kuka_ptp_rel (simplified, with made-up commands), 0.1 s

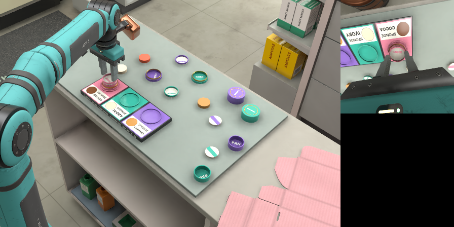R joints -24 -3 105 0 78 24, 576 232 78, 0 0 -100, 0 100 0, 38. Base. Camera -144 -603 1014, 55 44 -72, 64 -77 2

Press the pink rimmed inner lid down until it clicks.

PTP_REL {A1 -0.07, A2 0.04, A3 0.09, A4 0.00, A5 -0.13, A6 0.07}
GRIP(35.6)
